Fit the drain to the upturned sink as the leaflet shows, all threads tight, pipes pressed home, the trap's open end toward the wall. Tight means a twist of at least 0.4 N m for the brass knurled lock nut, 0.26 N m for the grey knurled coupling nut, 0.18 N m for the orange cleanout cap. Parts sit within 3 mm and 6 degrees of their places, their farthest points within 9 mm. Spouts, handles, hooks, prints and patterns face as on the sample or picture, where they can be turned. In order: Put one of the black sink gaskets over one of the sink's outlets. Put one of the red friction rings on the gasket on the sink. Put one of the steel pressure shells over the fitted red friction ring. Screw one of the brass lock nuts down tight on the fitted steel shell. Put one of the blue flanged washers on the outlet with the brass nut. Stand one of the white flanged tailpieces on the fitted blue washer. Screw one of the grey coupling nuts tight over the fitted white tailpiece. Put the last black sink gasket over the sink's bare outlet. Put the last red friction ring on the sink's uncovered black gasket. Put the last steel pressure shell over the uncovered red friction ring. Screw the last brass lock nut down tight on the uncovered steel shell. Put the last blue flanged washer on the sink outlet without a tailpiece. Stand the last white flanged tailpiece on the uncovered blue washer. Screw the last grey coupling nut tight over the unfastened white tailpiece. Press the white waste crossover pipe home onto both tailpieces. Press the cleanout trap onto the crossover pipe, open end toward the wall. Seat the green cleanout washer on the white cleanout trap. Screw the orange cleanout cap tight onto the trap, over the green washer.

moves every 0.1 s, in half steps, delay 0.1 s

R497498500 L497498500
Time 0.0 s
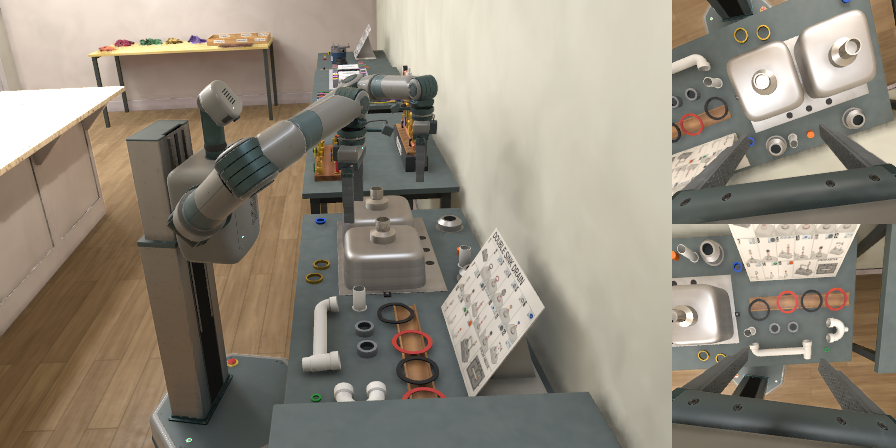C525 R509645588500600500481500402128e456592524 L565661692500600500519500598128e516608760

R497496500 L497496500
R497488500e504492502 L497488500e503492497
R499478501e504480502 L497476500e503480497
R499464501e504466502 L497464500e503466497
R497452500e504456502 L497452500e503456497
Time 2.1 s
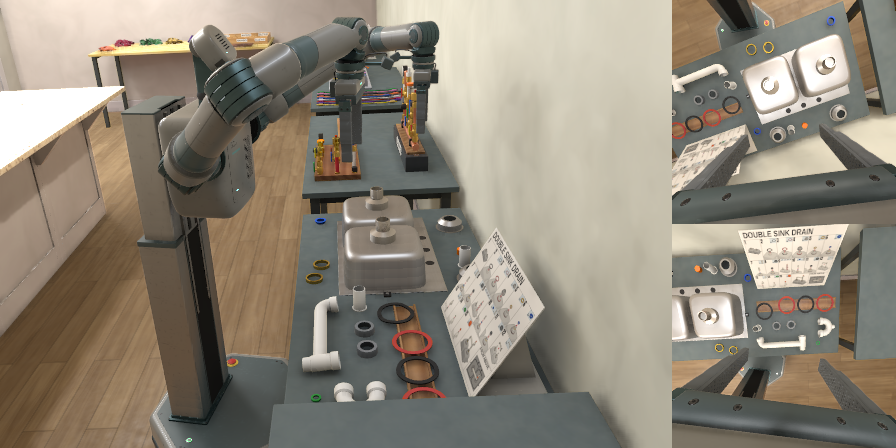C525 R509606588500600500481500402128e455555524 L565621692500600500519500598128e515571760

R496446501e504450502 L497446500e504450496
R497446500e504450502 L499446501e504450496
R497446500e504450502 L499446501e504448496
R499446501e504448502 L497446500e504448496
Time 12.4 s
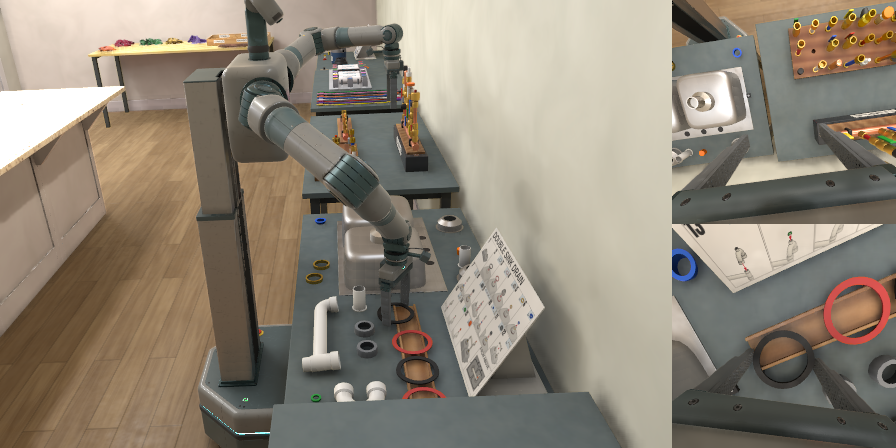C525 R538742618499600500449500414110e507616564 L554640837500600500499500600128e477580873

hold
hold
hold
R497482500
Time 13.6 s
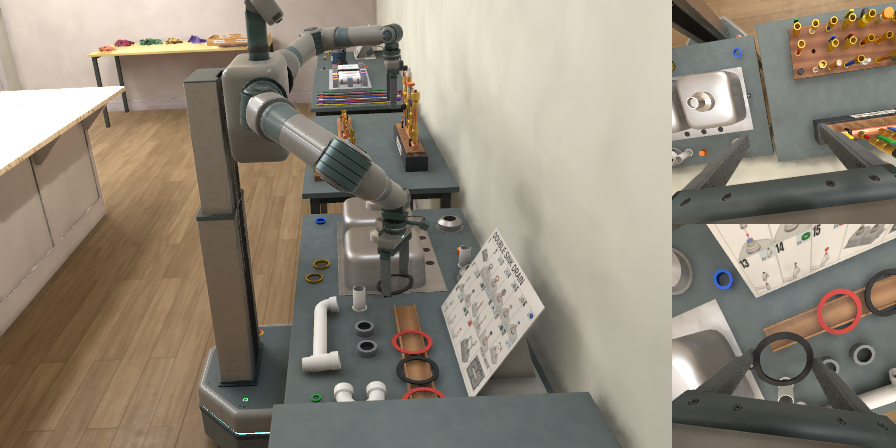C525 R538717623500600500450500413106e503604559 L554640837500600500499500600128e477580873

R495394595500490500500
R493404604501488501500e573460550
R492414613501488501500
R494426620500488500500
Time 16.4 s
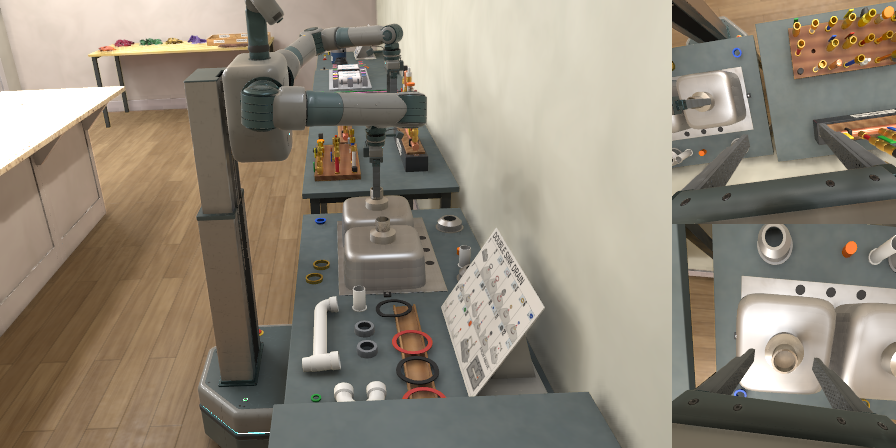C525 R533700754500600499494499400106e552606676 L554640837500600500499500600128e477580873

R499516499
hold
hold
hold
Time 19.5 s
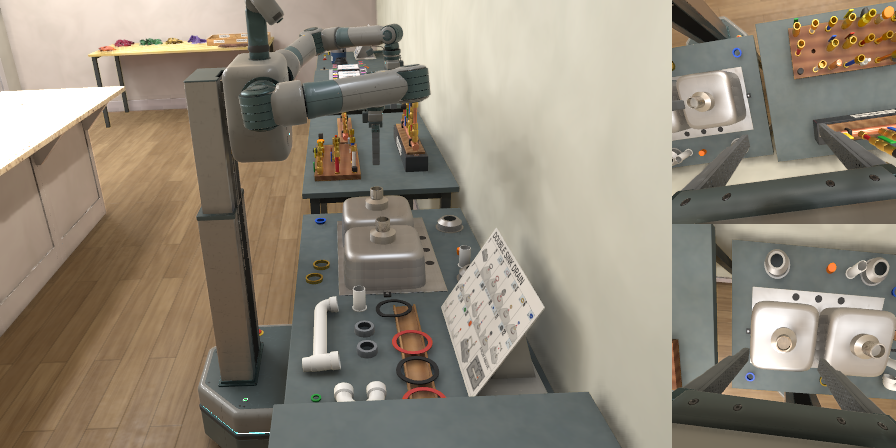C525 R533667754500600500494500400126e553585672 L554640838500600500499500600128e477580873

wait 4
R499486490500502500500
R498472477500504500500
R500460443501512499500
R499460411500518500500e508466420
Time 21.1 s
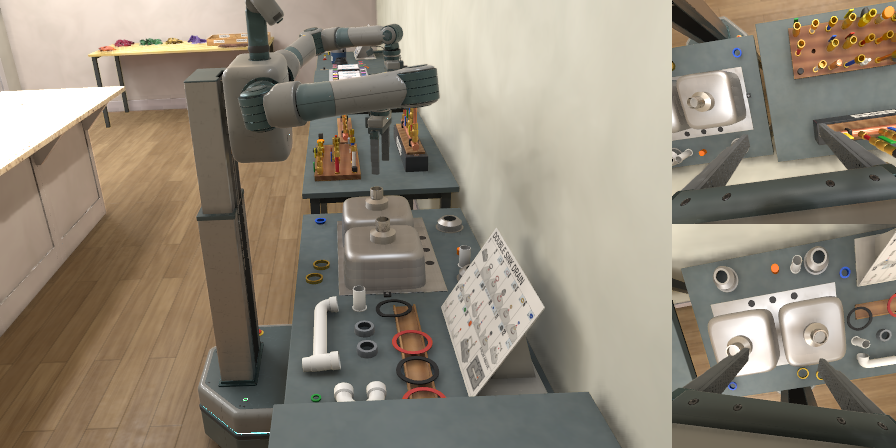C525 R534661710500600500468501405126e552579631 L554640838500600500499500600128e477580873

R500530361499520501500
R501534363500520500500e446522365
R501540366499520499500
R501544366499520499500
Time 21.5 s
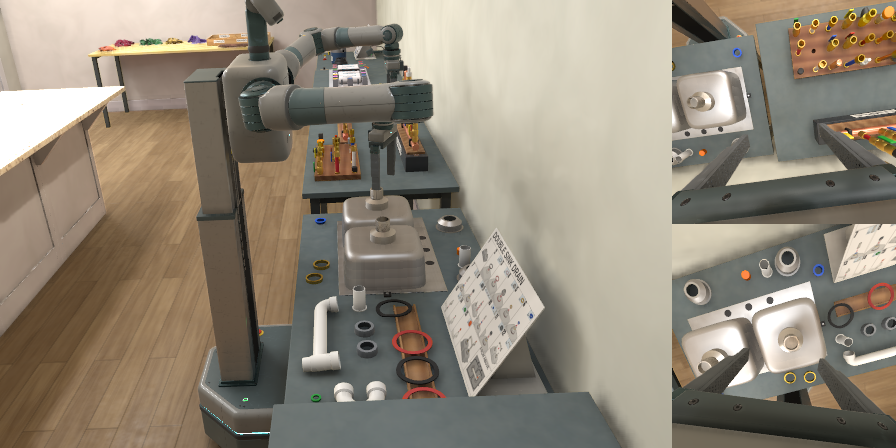C525 R535667688500600501458501409126e545582607 L554640837500600500499500600128e477580873

R500552367499520501500
R501556371499518501500
R501562374499518501500e414540389
R501568377499518499500e412540401
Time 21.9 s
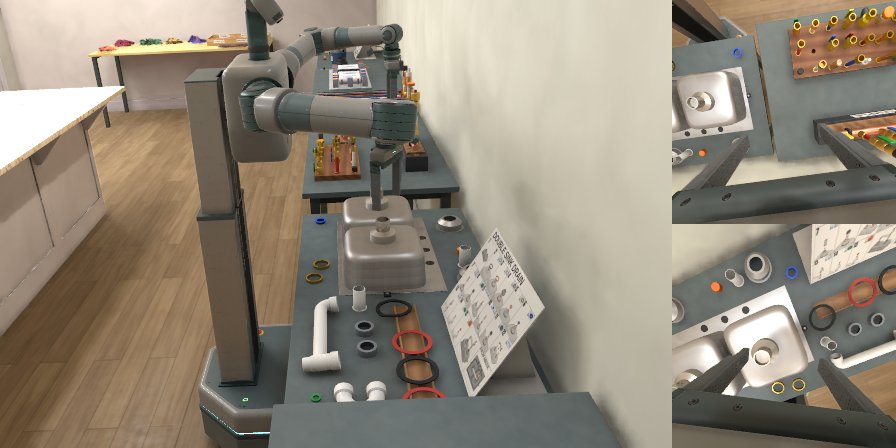C525 R536675666500600500448500415126e533588586 L554640837500600500499500600128e477580873

R502576381499518499500e412540410 Le504498499
R501584385499518499500e413540420
R502590395499518499500
R501598401499518499500
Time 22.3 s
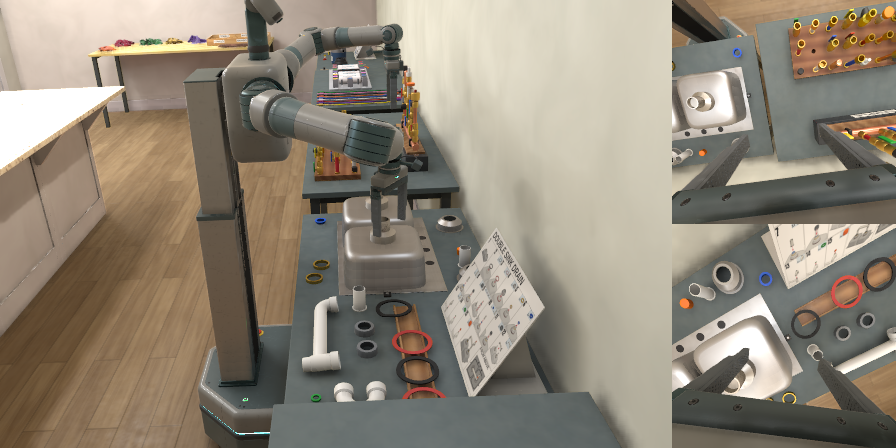C525 R536688647500600500439500421126e518595570 L554640837500600500499500600128e477580873

R499608411500516500500
R500614421500514500500
R499622433500514500500
R499626446499512499500e487550498
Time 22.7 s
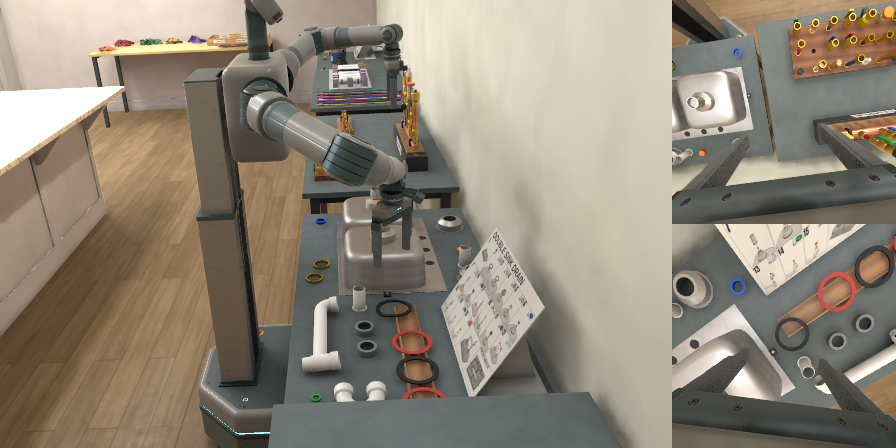C525 R537706633499600500432500426126e507603562 L554640837500600500499500600128e477580873

R499628460499510499500
R498624474
R498602486
R499574493
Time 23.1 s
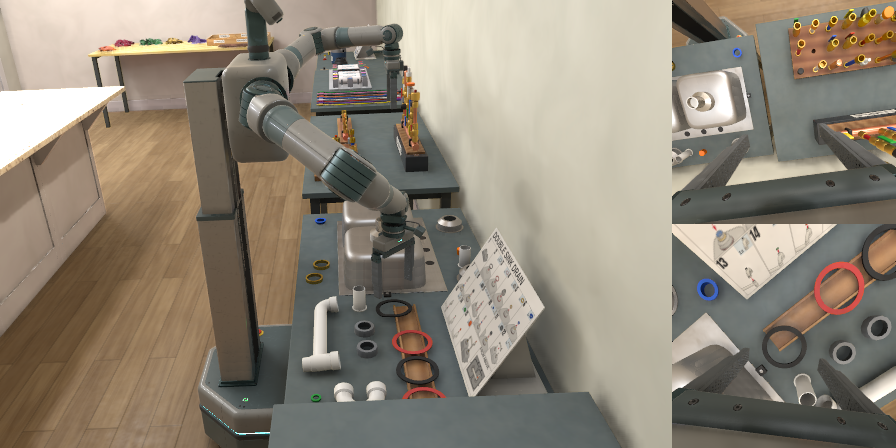C525 R537727626499600500429499430126e506612562 L554640837500600500499500600128e477580873

R500540497
hold
hold
hold
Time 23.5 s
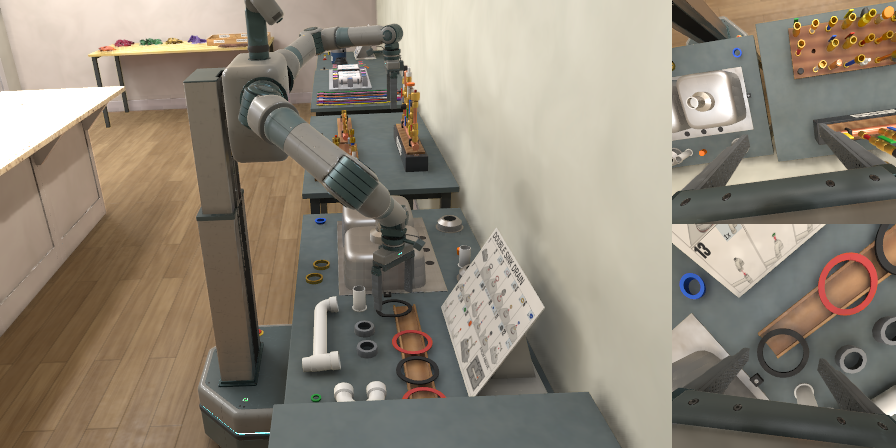C525 R537735626500600500429500430126e507617564 L554640837500600500499500600128e477580873

hold
hold
hold
R499498501
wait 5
R497508500
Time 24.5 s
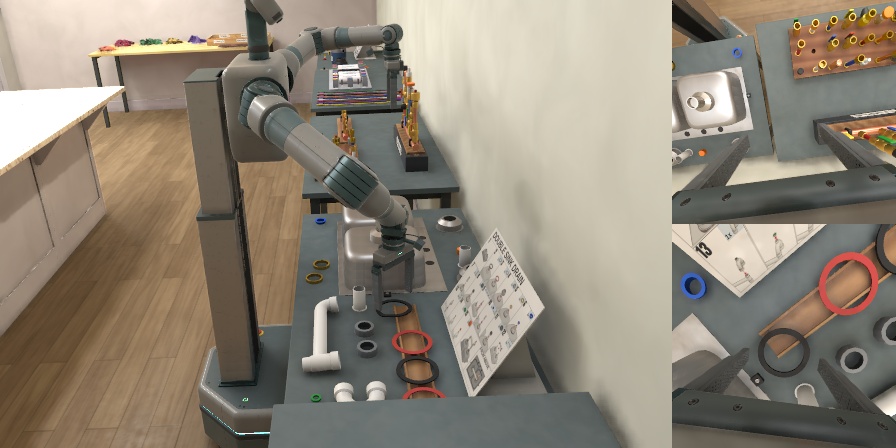C525 R537735626500600500429500430126e507617564 L554640837500600500499500600128e477580873

R499520501
R499536501
R499548501
R499546499e515520516
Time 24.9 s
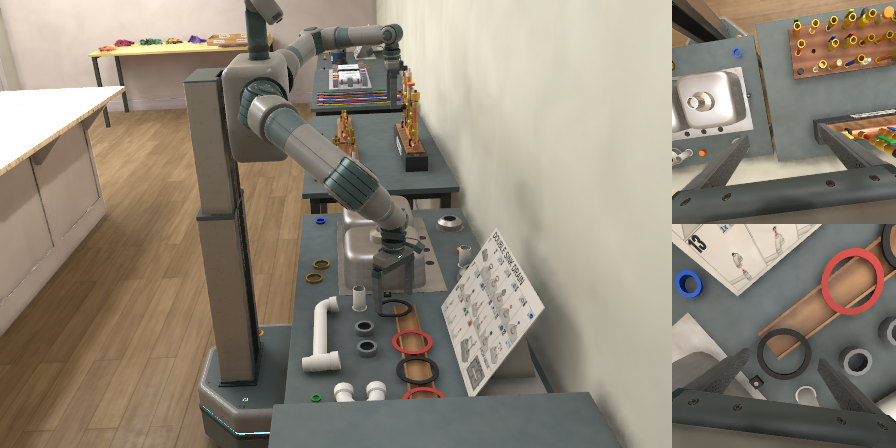C525 R537738626500600500428500430126e508619565 L554640837500600500499500600128e477580873

R499536499e512516513
hold
R497508500
hold
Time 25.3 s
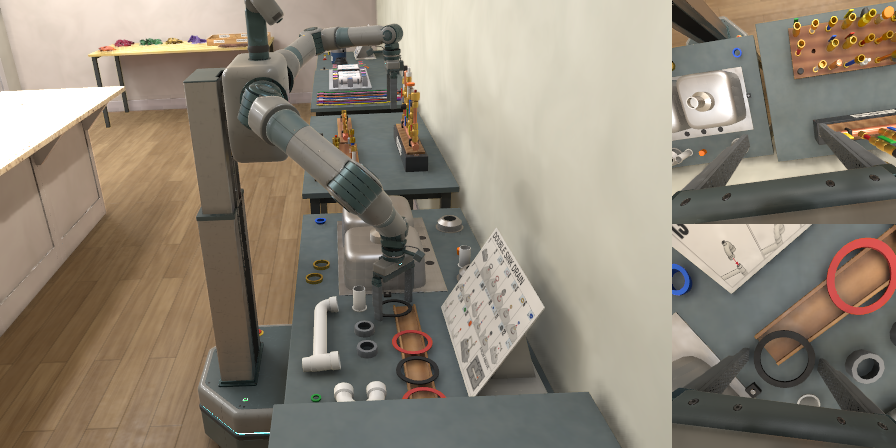C525 R537744626500600500428500430126e509622567 L554640837500600500499500600128e477580873

hold
R497504500500500500484
hold
hold
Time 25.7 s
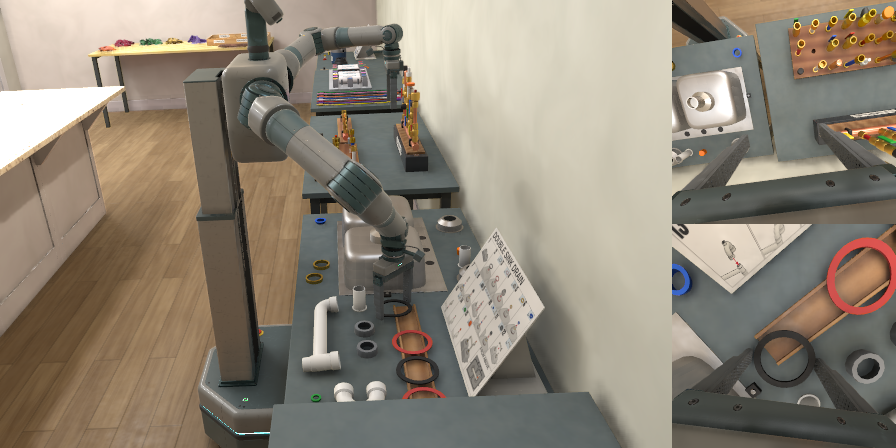C525 R537744626500600500428500430110e509622567 L554640837500600500499500600128e477580873

hold
hold
hold
R497504500500500500495
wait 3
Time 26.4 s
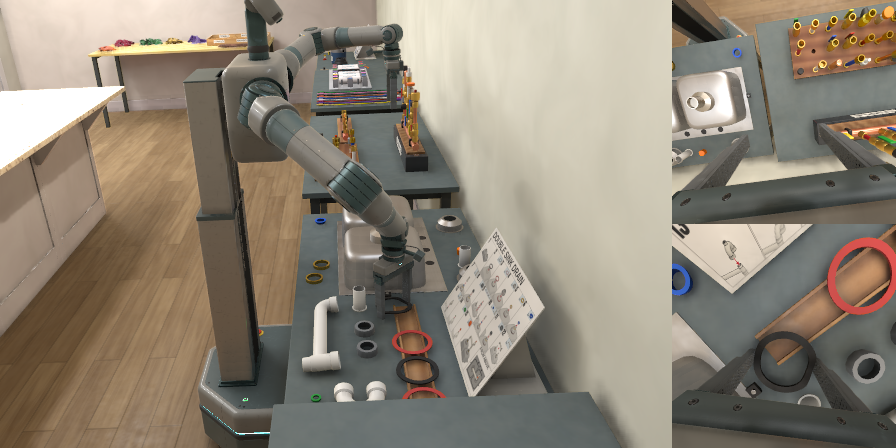C525 R537744627500600500428500430105e509622567 L554640837500600500499500600128e477580873

hold
hold
R496490498
R496476498
R499460499
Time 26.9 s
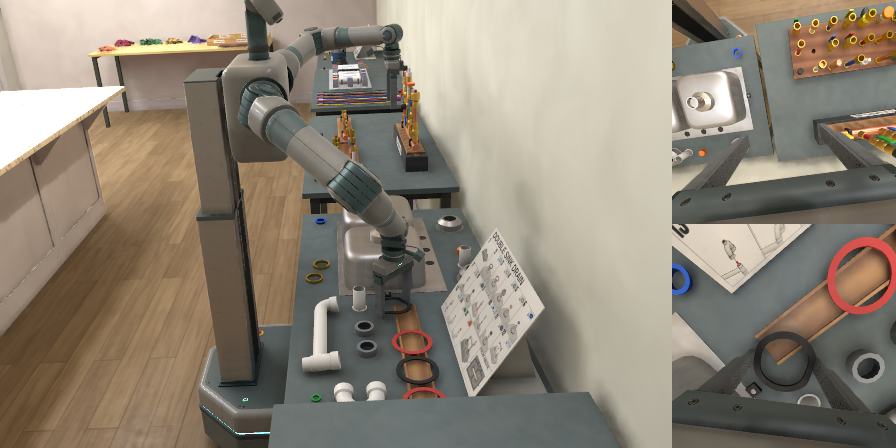C525 R537743627500600500428500430105e509622567 L554640837500600500499500600128e477580873

R499456499
R499466499
hold
hold
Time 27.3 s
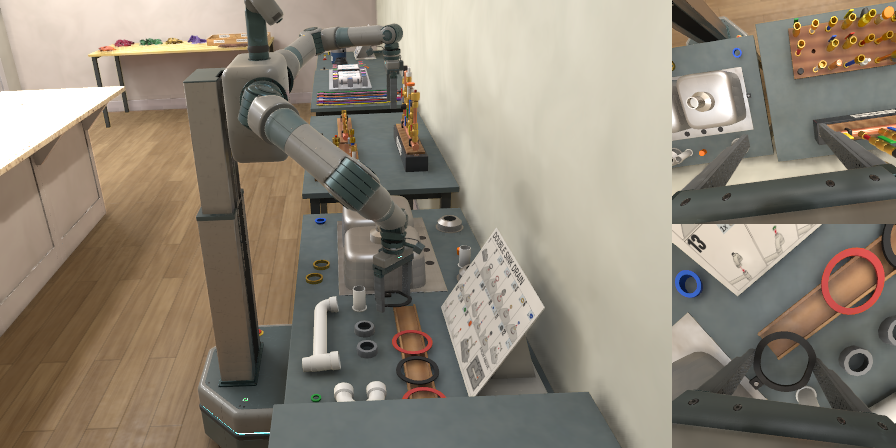C525 R537737626500600500428500430105e508619565 L554640837500600500499500600128e477580873

hold
hold
hold
R499482501
R498462504
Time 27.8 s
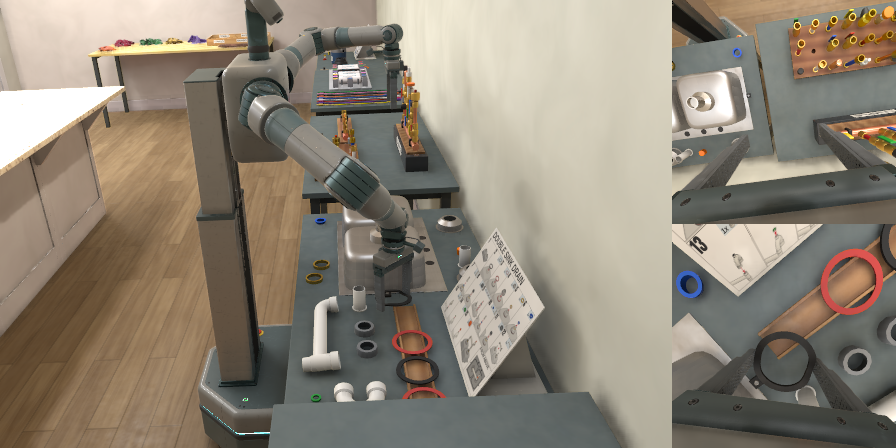C525 R537737626500600500428500430105e508618565 L554640837500600500499500600128e477580873

R498428510500498500500
R498398518500496500500e498448486
R497378530500492500500
R497372544500490500500
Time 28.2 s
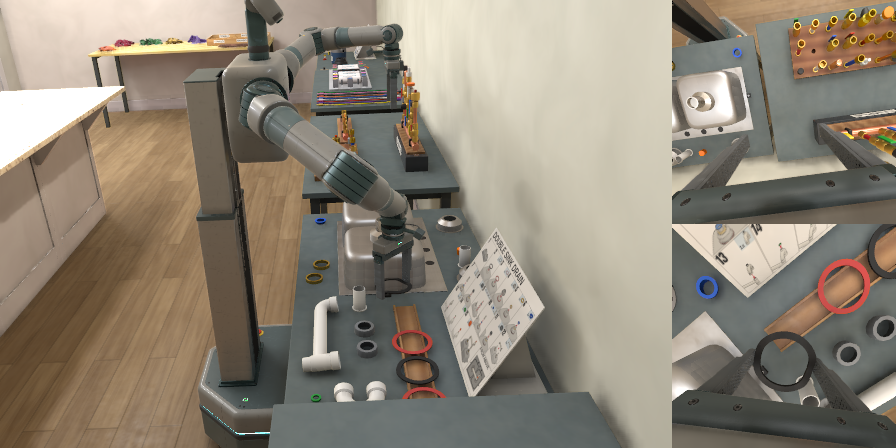C525 R537725628500600500429500429105e507614563 L554640837500600500499500600128e477580873

R496376561500486500500
R495384575500484500500
R495394592500484500500e565460544
R494404603500482503500e581458559
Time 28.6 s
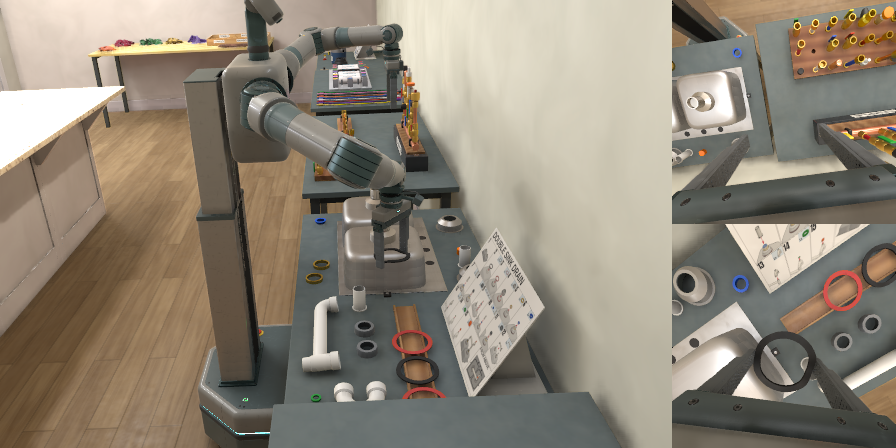C525 R537705639501600500435500424105e509605564 L554640837500600500499500600128e477580873

R494414612500482503500e592464576
R492424619499480501500e597470588
R492434624500480500500e598472600
R492444630500480500500e599476613
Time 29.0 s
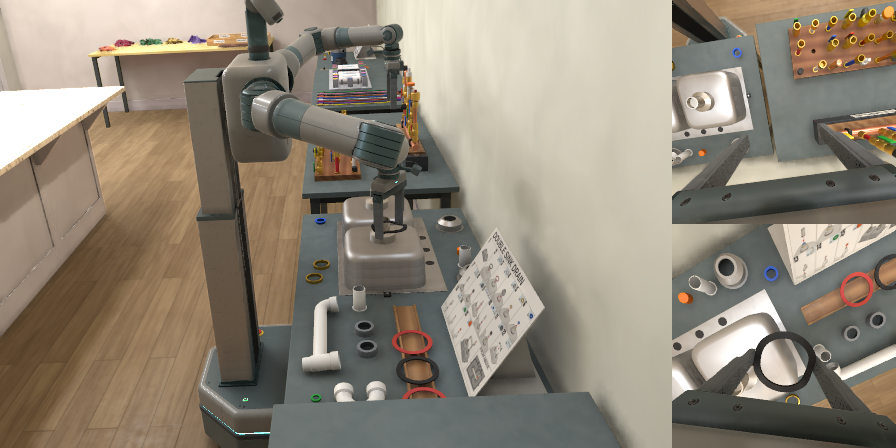C525 R536691657500600499443500418105e523599575 L554640837500600500499500600128e477580873

R494452633501480501500e594478626
R494460636501480501500e588482634
R494466636503480500500e579484636
R493474637501480499500
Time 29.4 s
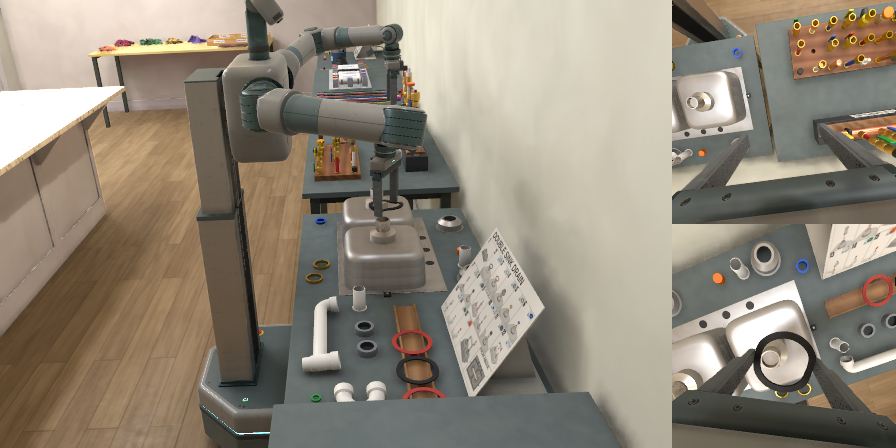C525 R536683679500600499453499412105e540595595 L554640838500600500499500600128e477580873

R491480638501480499500
R493486640501480499500
R491492641503480500500
R493496640503480500500
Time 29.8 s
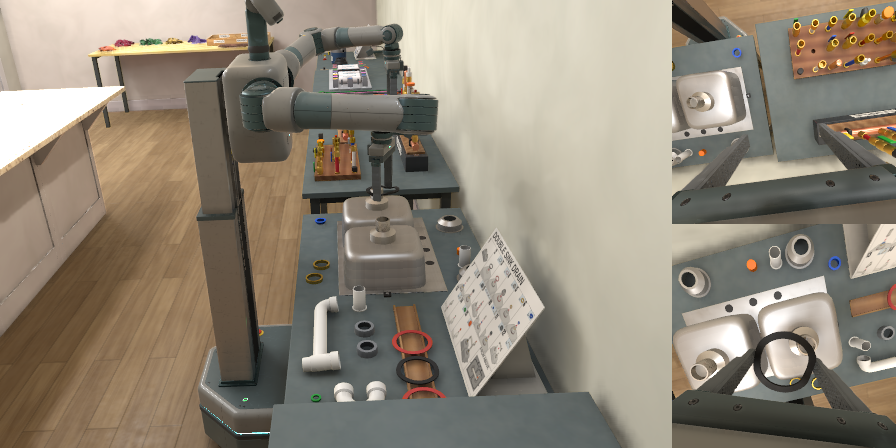C525 R535680703500600499464499407105e550594619 L554640838500600500499500600128e477580873

R493502640501480501500e524506644
R493508640500478500500
R494516638501478499500
R493524637501476499500
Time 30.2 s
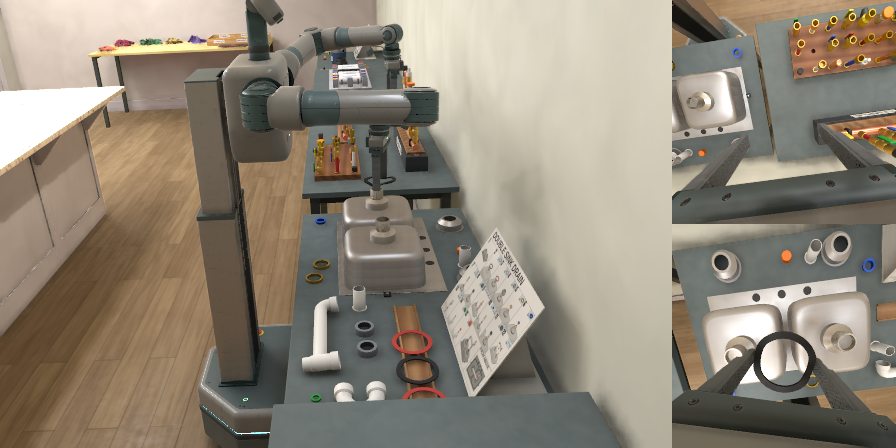C525 R534681726499600499475499403105e555595643 L554640838500600500499500600128e477580873

R493534631501476499500
R493546623501476499500
R495560595501480499500
R496570561503486500500
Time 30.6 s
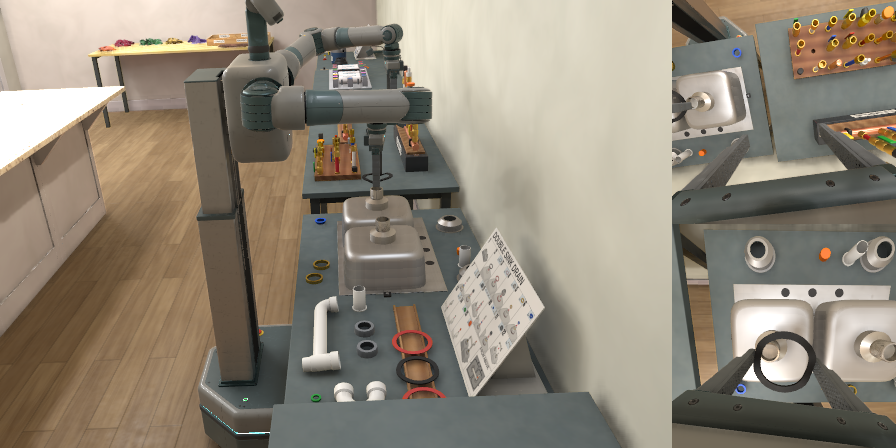C525 R533687748500600499488499401105e554599666 L554640838500600500499500600128e477580873

R497574530
R500574508
R499566501
R499554499
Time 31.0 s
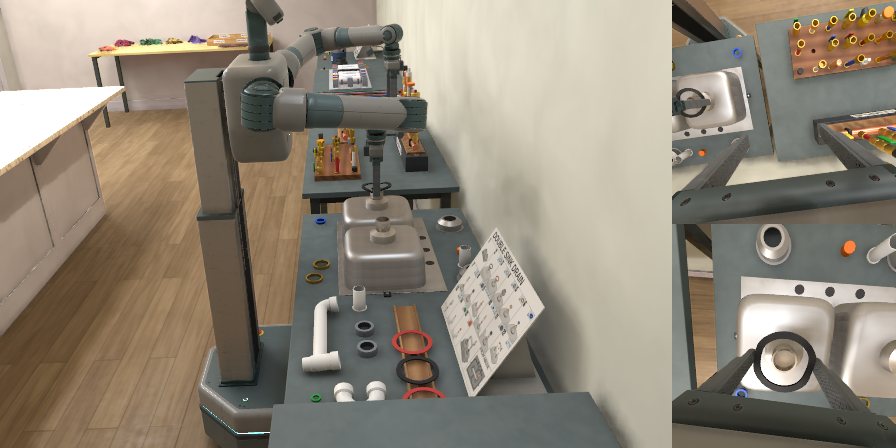C525 R533699754499600499493499400105e552608674 L554640837500600500499500600128e477580873

R499534499
R499516499
hold
hold
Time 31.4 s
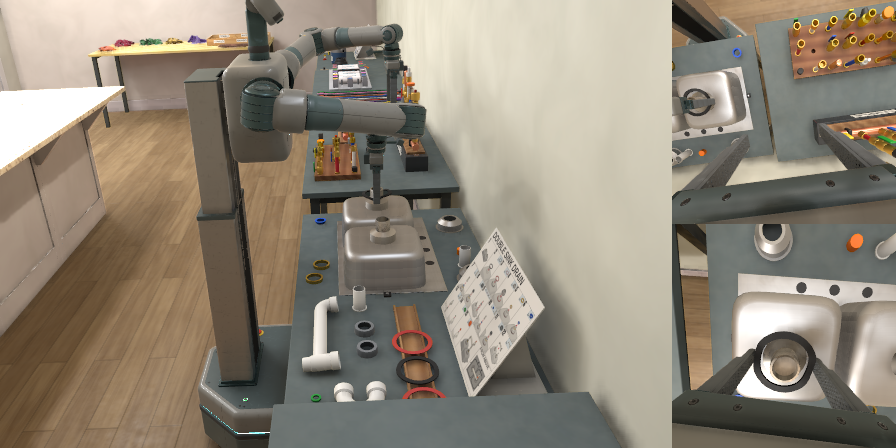C525 R533705754499600500493500400105e551613674 L554640838500600500499500600128e477580873

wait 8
R497498497
hold
hold
R497504497
R496508496
R496514496
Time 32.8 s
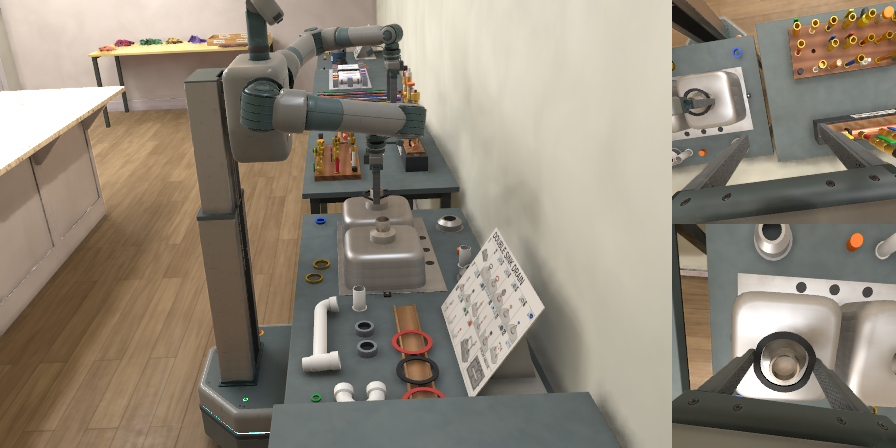C525 R533705754499600500493500400105e551613674 L554640838500600500499500600128e477580873

R497518497501500499503
R497522497
R497526497
R497526497499500499497
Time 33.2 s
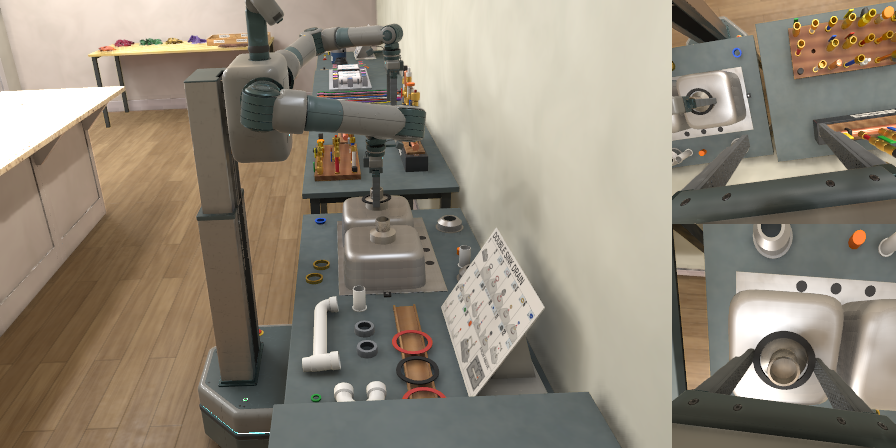C525 R533708754500600500493500400108e551615674 L554640838500600500499500600128e477580873

R499526496
R499522496
R499520496499500501511
hold
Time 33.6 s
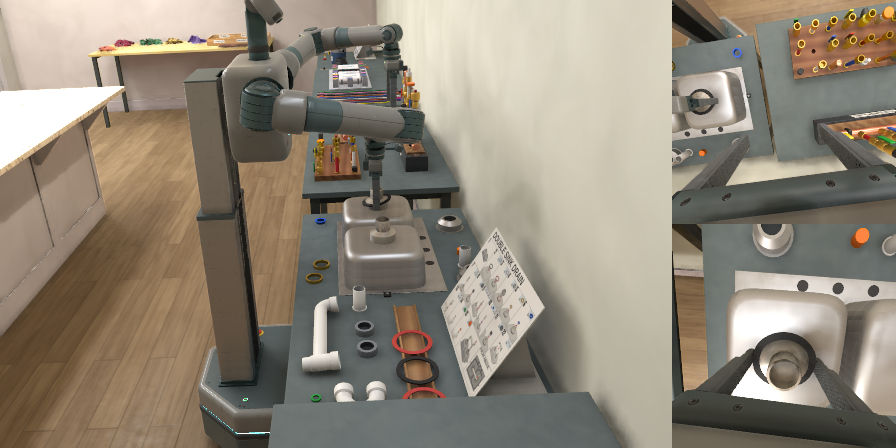C525 R533711754501600500493501400107e550617675 L554640837500600500499500600128e477580873

hold
hold
hold
hold
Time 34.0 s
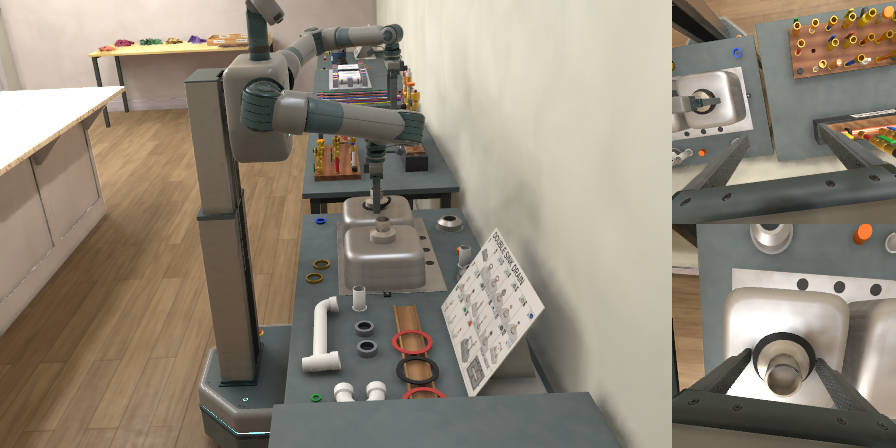C525 R533713753500600500493500400118e550618675 L554640838500600500499500600128e477580873

hold
hold
R499484499
R499466499
R499448499
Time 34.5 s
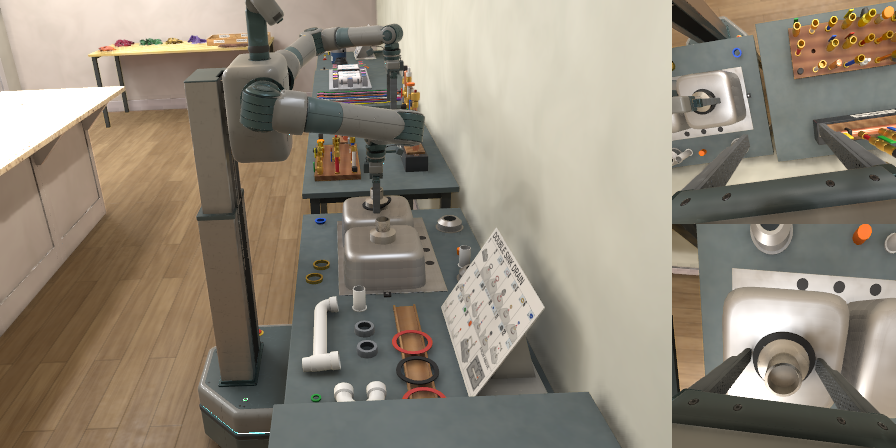C525 R533713753500600500493500400118e550618675 L554640838500600500499500600128e477580873

R499440499
R497444500500494500500
R497456500500486500500
R499474499500474500500
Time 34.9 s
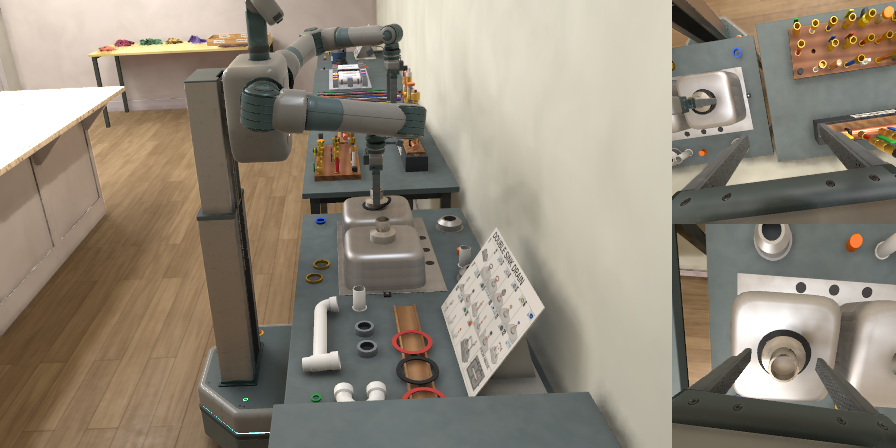C525 R533704754500600500494500400118e551612674 L554640838500600500499500600128e477580873

R499486499500462500500
R499494499500456500500
R497498497500452500500
R497498497500452500500
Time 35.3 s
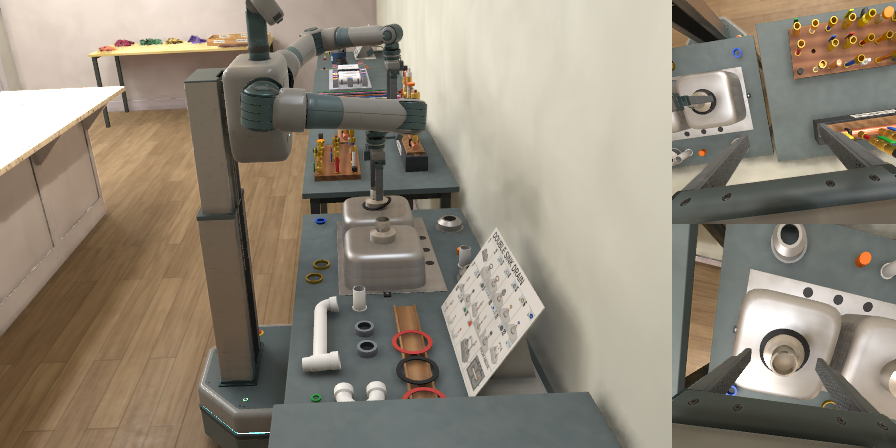C525 R533701754500600500512500401118e552609674 L554640838500600500499500600128e477580873

R497498497500450500500
R499498499500452500500
R499498499500452500500
R499498499500452500500
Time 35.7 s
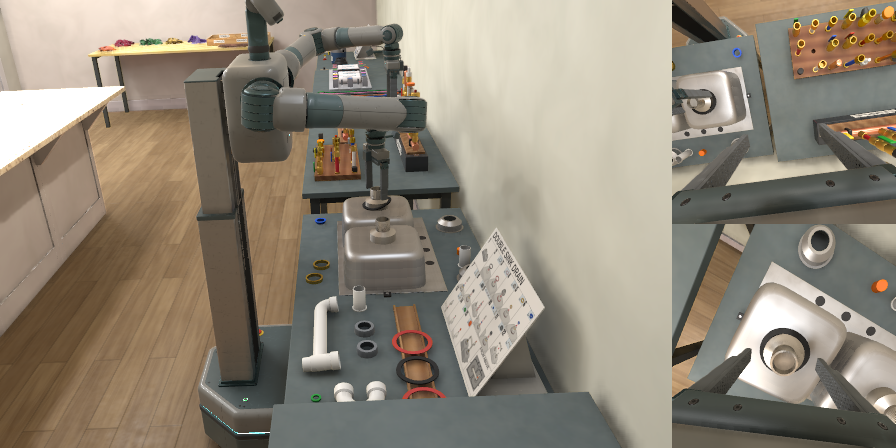C525 R533701754500600500539500408118e552608675 L554640838500600500499500600128e477580873

R497498497500452500500
R497498497500452500500
R499498499500452500500
R499498499500456500500
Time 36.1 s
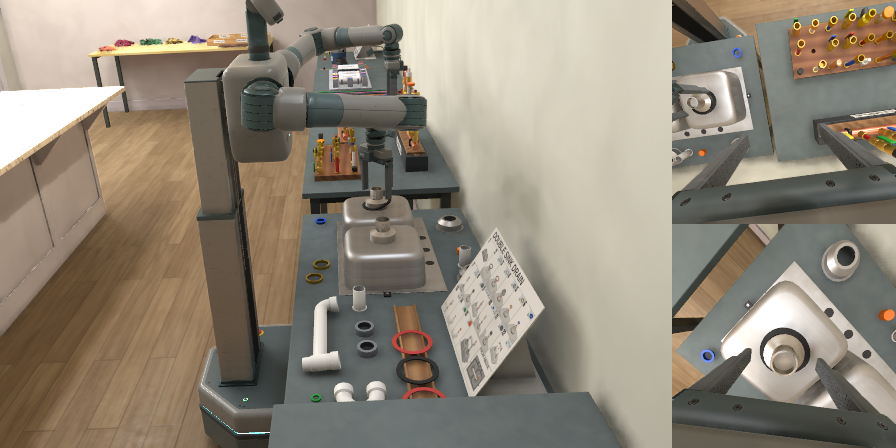C525 R533701754500600500563500422118e552607675 L554640838500600500499500600128e477580873

R499498499501462499500
R499498499501476499500
hold
R497498497500496500500
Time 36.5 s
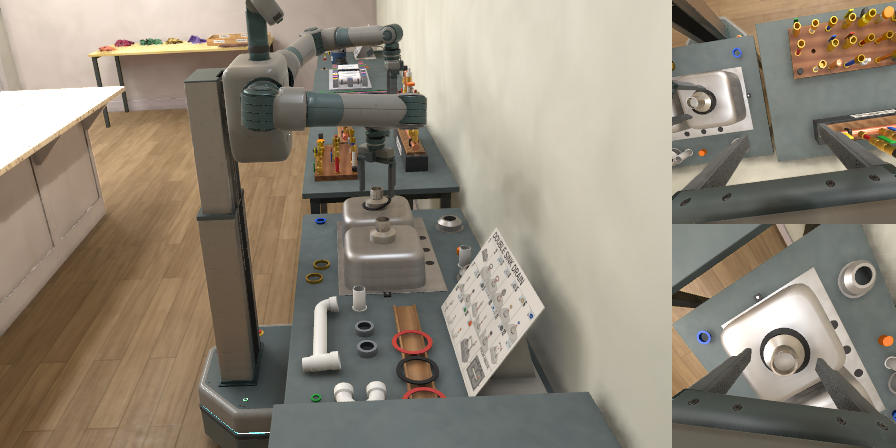C525 R533701754500600500579500439118e552606675 L554640838500600500499500600128e477580873

R497498497500498500470
R497498497500500500500
hold
hold
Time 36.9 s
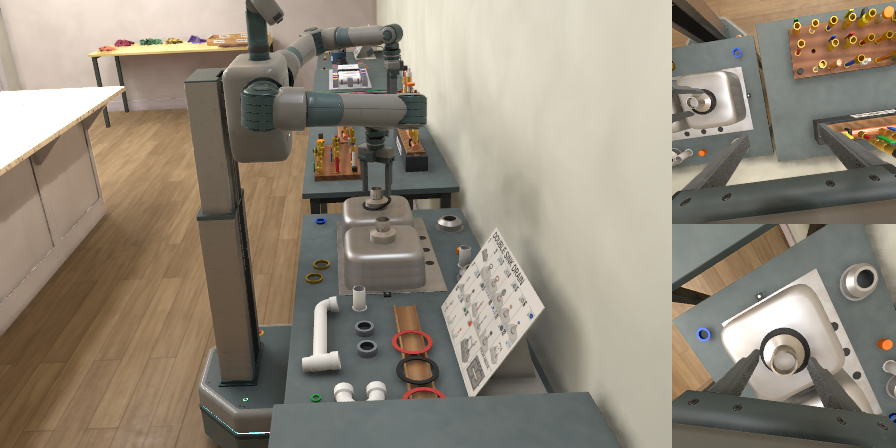C525 R533701754500600500580500440088e552606675 L554640838500600500499500600128e477580873

R499500499
R499506499
R499514499
R496522498
R497526497
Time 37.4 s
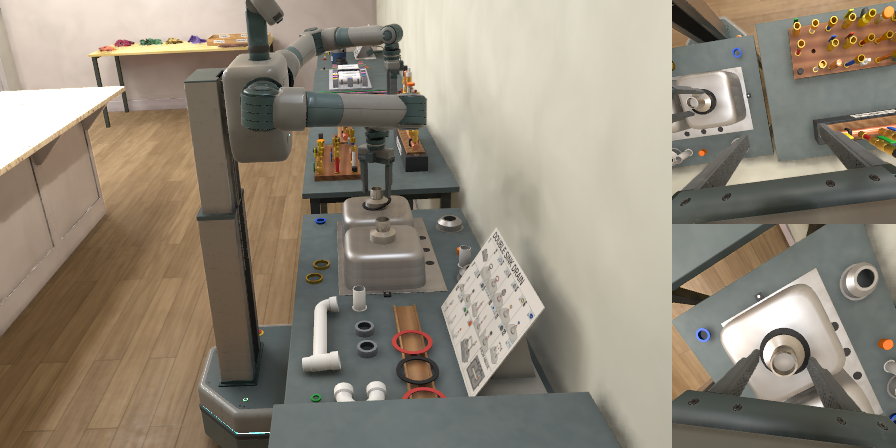C525 R533702754500600500580500440088e552606675 L554640838500600500499500600128e477580873

R497528497
R499526499
R499526499
R497526500
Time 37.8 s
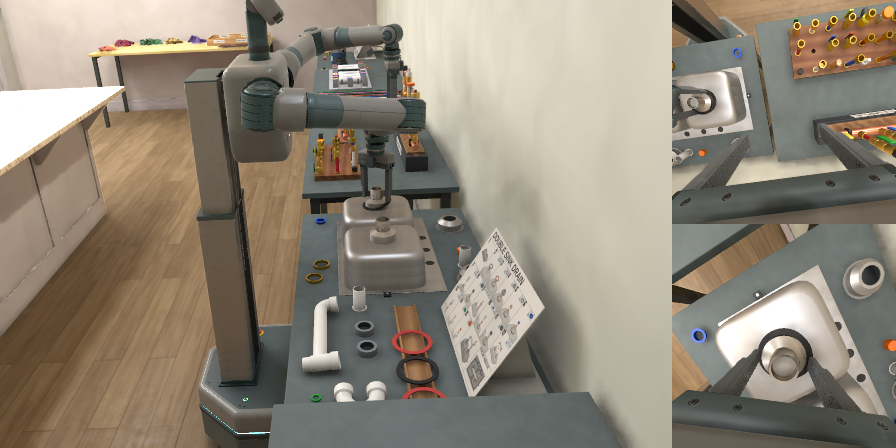C525 R533707753500600500580500440088e551610676 L554640838500600500499500600128e477580873

R497526500
R499524499
hold
hold
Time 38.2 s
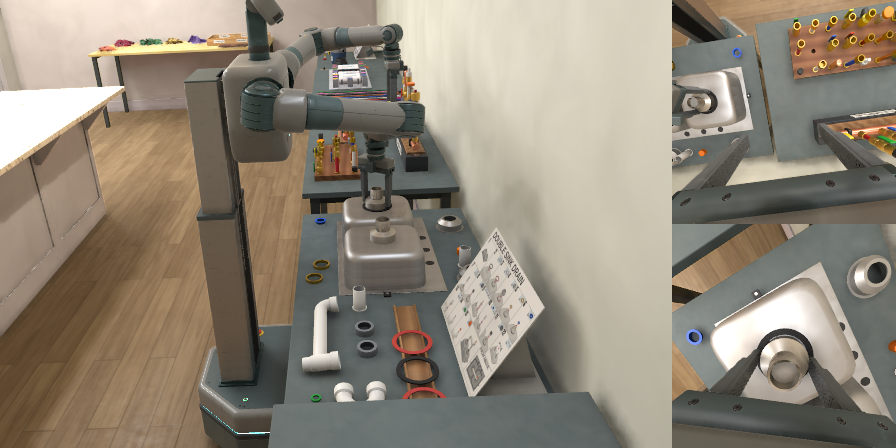C525 R533711754500600500580500440088e551613676 L554640838500600500499500600128e477580873

R499492499
R497484497500500500530
hold
R499490499
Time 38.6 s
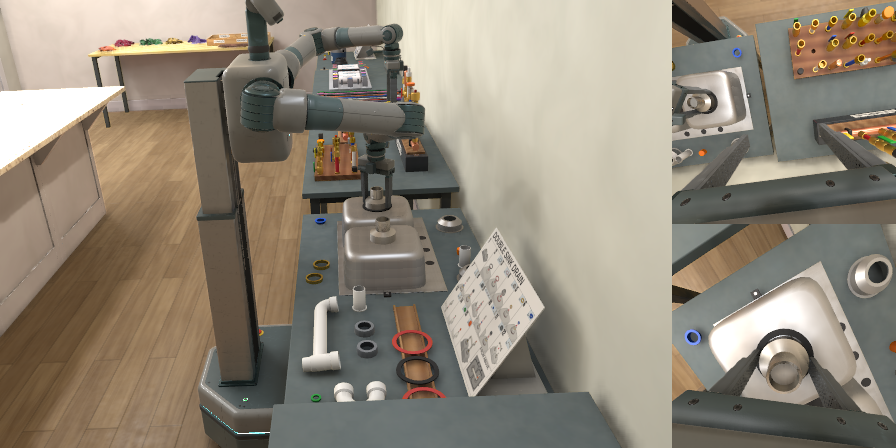C525 R533711754500600500580500440090e551613676 L554640838500600500499500600128e477580873

hold
hold
hold
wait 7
R497482497
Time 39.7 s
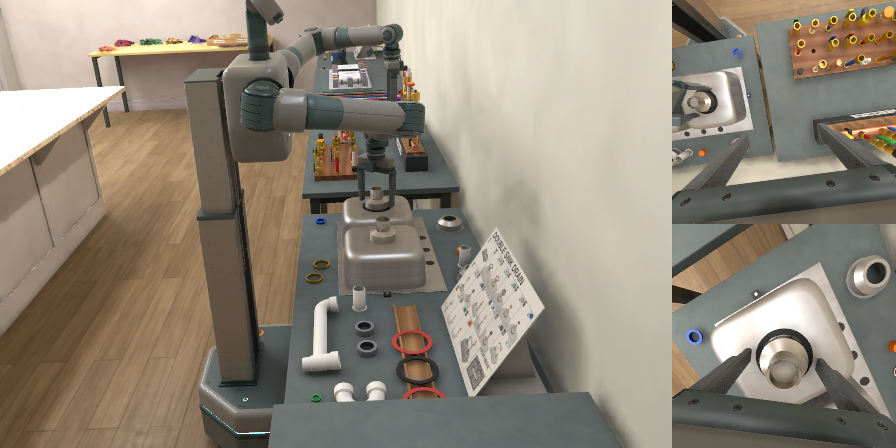C525 R533710754500600500580500440118e551612676 L554640838500600500499500600128e477580873

R497460497
R497426497
R497402494500502500500
R498404480500512500500
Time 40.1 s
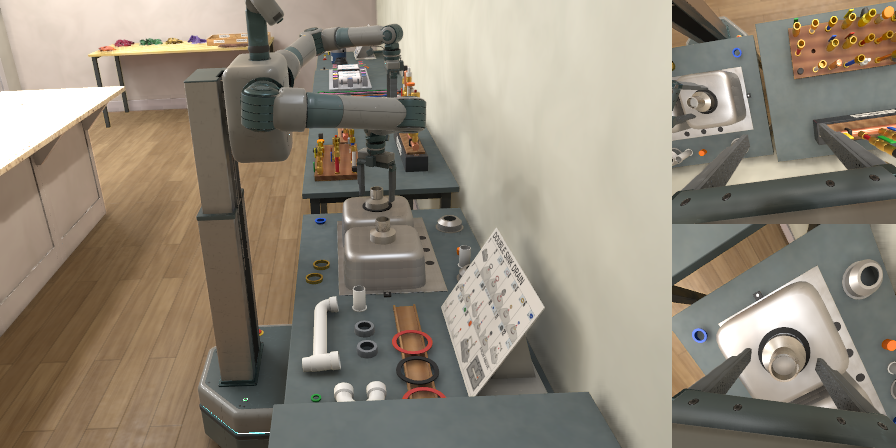C525 R533703754500600500580500440118e551609676 L554640838500600500499500600128e477580873

R499422463500524500509e511446465
R501446448500538500500e512458451
R503464438500544500500
R502476428500548500500
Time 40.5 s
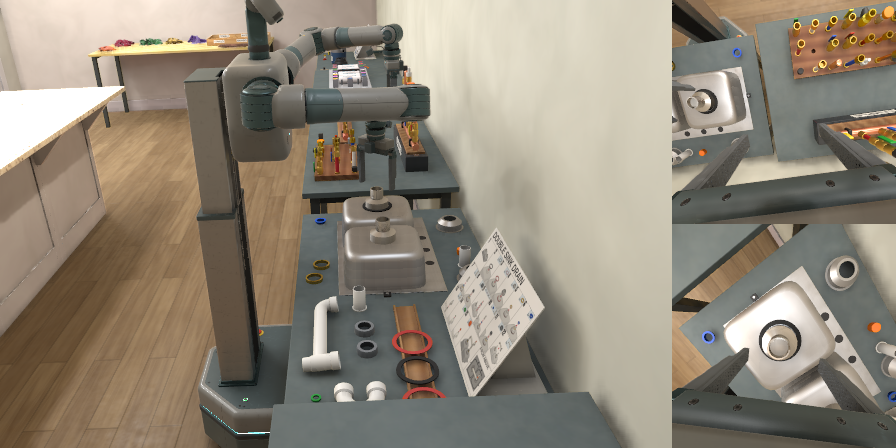C525 R533691748500600500570500429127e553599670 L554640838500600500499500600128e477580873

R503484421500548500500
R504488415499548501500
R502490411499548501500
R501494407499548501500
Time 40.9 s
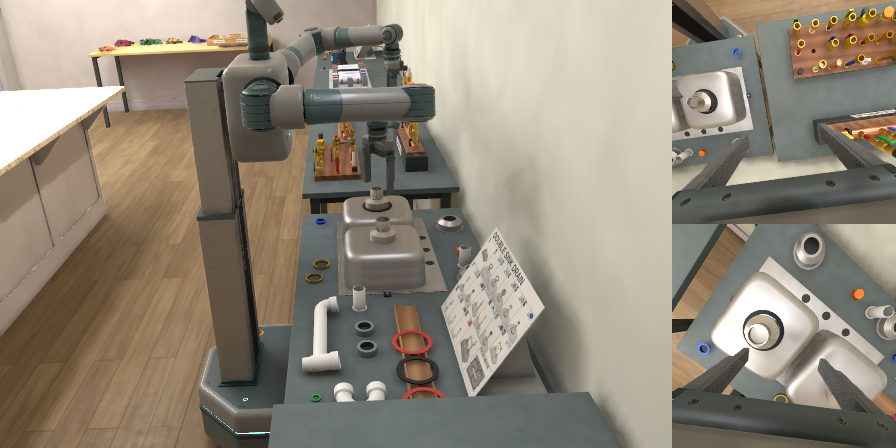C525 R534688733500600500545500411127e555596655 L554640838500600500499500600128e477580873

R503496402500550500500
R503498400500550500500
R504500398500548500500
R503502397500548500500
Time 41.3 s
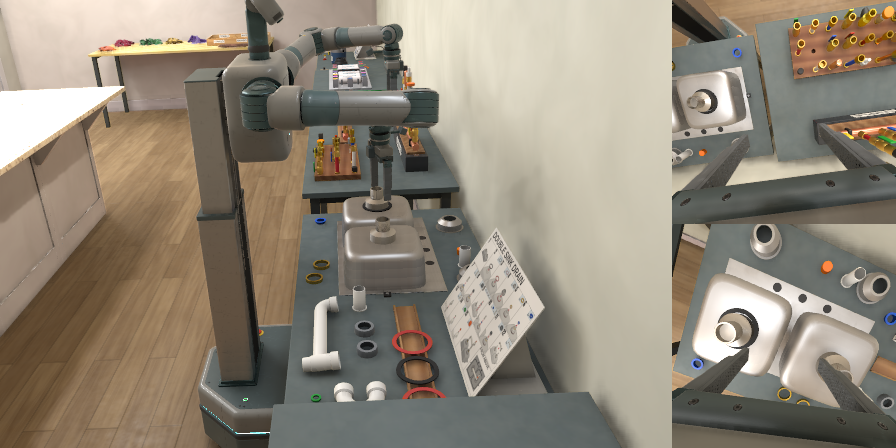C525 R535687719500600500522500402127e555596643 L554640838500600500499500600128e477580873

R503504394500548500500
R503506391499548501500e476498394
R503506388499548501500
R505508390500548500500
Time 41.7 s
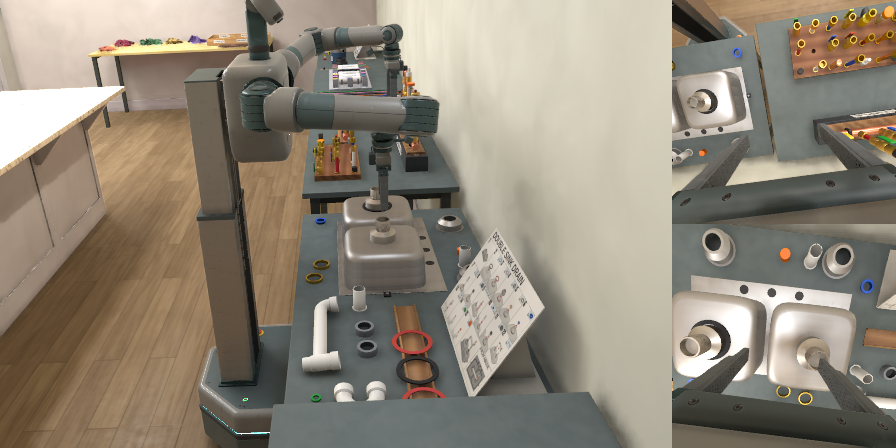C525 R536688702500600500494500400127e552597624 L554640837500600500499500600128e477580873

R503508388500550500500
R502510387500550500500
R503510385500548500500
R503512385499548501500
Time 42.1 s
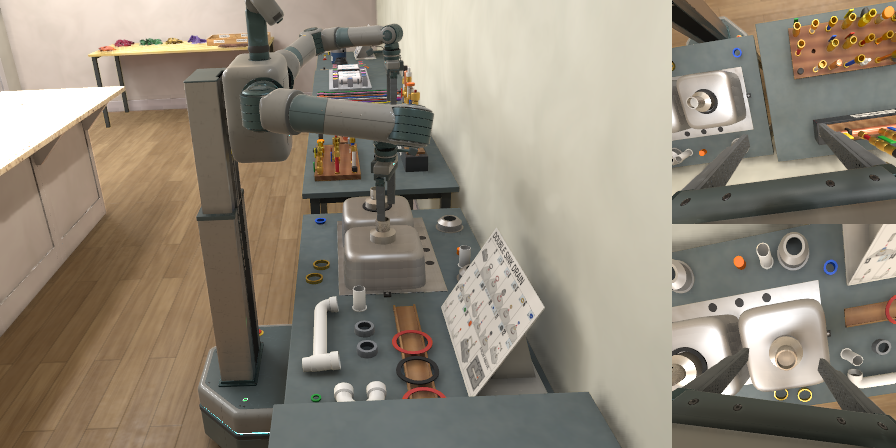C525 R537690684500600501466501406127e545597605 L554640837500600500499500600128e477580873

R505512384499548501500e432500394
R505514384499550499500
R505514384499548499500
R503516383500548500500
